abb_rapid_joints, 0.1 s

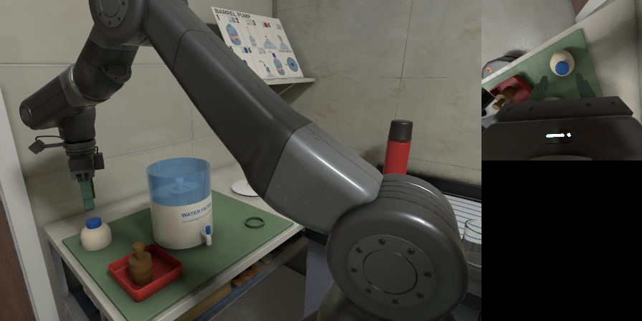R joints -25 59 50 0 71 -55, 697 221 136, 0 0 -100, 98 -19 0, 56. Torso joints 434. Camera -67 288 439, 78 -54 -30, -57 -82 -1
MoveAbsJ [-24.6,59.5,49.6,0.1,70.9,-54.6], vmax, fine, tool0;
g_MoveTo 55.5;
Set_torso [434.0];

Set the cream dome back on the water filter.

MoveAbsJ [-24.9,60.3,49.7,-0.2,70.0,-54.8], vmax, fine, tool0;
